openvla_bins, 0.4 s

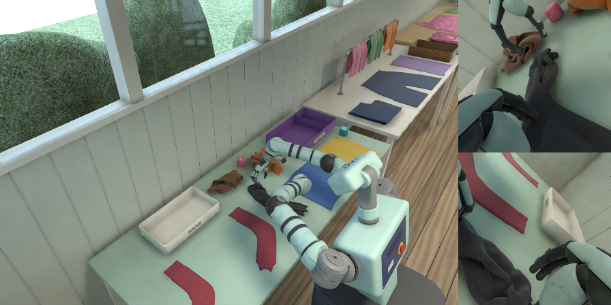R 166 141 1800, 2 81 58, -86 31 -41, 49, tips 13 8 105, 17 70 105, 3 70 105. L 256 253 1710, 2 80 61, 90 26 -36, 57, tips 12 -5 104, 18 -74 105, 3 -74 105. Base. Camera 1267, -5 -80 -59

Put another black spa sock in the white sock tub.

128 128 128 128 128 128 157 128 128 128 128 128 128 128 128 128 127 130 130 128 128 128 180 128 128 128 128 128 128 128 128 128 128 128 128
